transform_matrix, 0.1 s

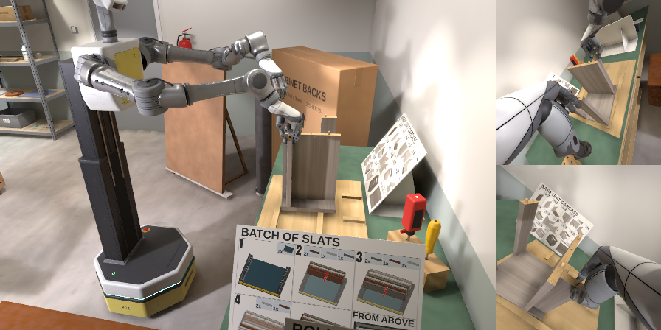R 873 -332 1034, 0 0 -100, 100 5 0, 1, tips 17 40 134, 17 66 135, 7 48 71, -11 45 62. L 763 -24 1099, 0 0 -100, -77 64 0, 67, tips 12 -9 134, 25 -93 135, 7 -93 136, -12 -93 132. Base. Camera 976 -1449 1509, -20 87 -45, 98 20 -3
right matrix: -0.046 0.999 -0.004 0.873 0.999 0.046 0.002 -0.332 0.003 -0.004 -1.000 1.034; gripper: 0.001; thumb: 0.017 0.040 0.134; index: 0.017 0.066 0.135; middle: 0.007 0.048 0.071; ring: -0.011 0.045 0.062
left matrix: -0.644 -0.765 0.000 0.763 -0.765 0.644 -0.001 -0.024 0.001 -0.001 -1.000 1.099; gripper: 0.067; thumb: 0.012 -0.009 0.134; index: 0.025 -0.093 0.135; middle: 0.007 -0.093 0.136; ring: -0.012 -0.093 0.132
base: 0.000 0.000 0.000

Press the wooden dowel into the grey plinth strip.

right matrix: -0.020 1.000 -0.006 0.862 1.000 0.020 0.004 -0.333 0.004 -0.005 -1.000 1.034; gripper: 0.000; thumb: 0.018 0.054 0.129; index: 0.020 0.049 0.130; middle: 0.007 0.049 0.068; ring: -0.010 0.045 0.061
left matrix: -0.644 -0.765 0.001 0.763 -0.765 0.644 -0.001 -0.024 0.000 -0.001 -1.000 1.100; thumb: 0.012 -0.008 0.134; index: 0.026 -0.092 0.135
